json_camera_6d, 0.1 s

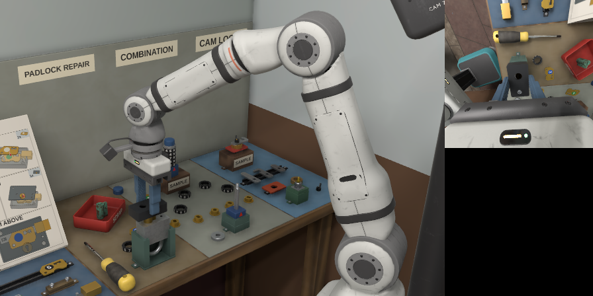R -161 121 1297, -3 91 41, -65 -33 69, 40. Base. Camera 792, 3 -91 -41
{"arm": {"position": [-0.161, 0.121, 1.297], "rotation": [-0.759, 0.244, -0.603, -0.650, -0.329, 0.685], "gripper": 0.040}, "base": [0.000, 0.000, 0.000]}

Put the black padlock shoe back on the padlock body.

{"arm": {"position": [-0.155, 0.124, 1.305], "rotation": [-0.754, 0.248, -0.608, -0.656, -0.320, 0.683], "gripper": 0.035}, "base": [0.000, 0.000, 0.000]}
